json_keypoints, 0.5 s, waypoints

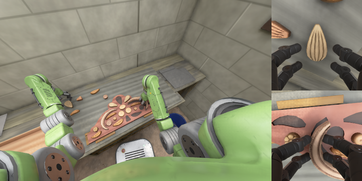R 406 -165 80, 0 0 -100, -20 98 0, 17, tips 18 -16 146, 18 17 146, -18 18 146, -18 -19 146. L 557 477 71, 0 0 -100, -69 73 0, 54, tips 19 35 146, 18 -35 146, -18 -35 147, -18 35 147. Base. Camera 103 -14 731, 55 -12 -83, -21 -98 0
{"right": {"points": [406.1, -165.3, 199.7, 410.0, -183.6, 79.7, 402.5, -147.2, 79.7], "thumb": [18.2, -16.3, 145.5], "index": [18.4, 17.0, 145.7], "middle": [-18.4, 18.2, 146.2], "ring": [-18.4, -18.5, 146.0]}, "left": {"points": [557.4, 476.7, 190.7, 532.0, 503.9, 70.8, 582.7, 450.1, 70.6], "thumb": [18.6, 35.1, 146.4], "index": [18.4, -34.8, 146.5], "middle": [-18.4, -35.0, 146.6], "ring": [-18.4, 34.8, 146.7]}, "base": [0.0, 0.0, 0.000]}

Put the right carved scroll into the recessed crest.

{"right": {"points": [404.6, -165.8, 186.9, 407.4, -176.2, 66.9, 402.8, -154.0, 67.0], "thumb": [18.1, -7.7, 142.5], "index": [18.4, 4.3, 141.0], "middle": [-18.4, 2.9, 140.7], "ring": [-18.4, -2.5, 139.8]}, "left": {"points": [555.6, 475.7, 175.8, 530.2, 503.1, 55.9, 581.0, 449.0, 55.7], "thumb": [18.6, 34.5, 146.4], "index": [18.4, -34.5, 146.5], "middle": [-18.4, -34.8, 146.6], "ring": [-18.4, 34.3, 146.7]}, "base": [0.1, 0.0, 0.000]}
